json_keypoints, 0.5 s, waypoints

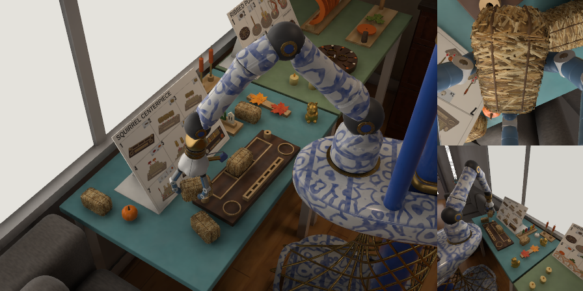R 519 180 125, 10 5 -99, -3 100 5, 59, tips 0 -38 146, 33 19 146, -33 18 146. Base. Camera 163 1167 1320, 19 -69 -70, -97 -26 -1
{"arm": {"points": [506.5, 173.6, 244.4, 519.9, 140.0, 123.3, 517.2, 219.2, 127.0], "thumb": [0.0, -37.7, 146.0], "index": [32.7, 19.0, 146.0], "middle": [-32.7, 18.3, 146.0]}, "base": [0.0, 0.0, 0.000]}

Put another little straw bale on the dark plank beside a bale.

{"arm": {"points": [461.2, 73.9, 226.9, 486.1, 60.9, 105.8, 449.3, 114.1, 109.9], "thumb": [0.0, -30.4, 144.2], "index": [22.4, 12.6, 143.0], "middle": [-22.4, 13.2, 143.4]}}
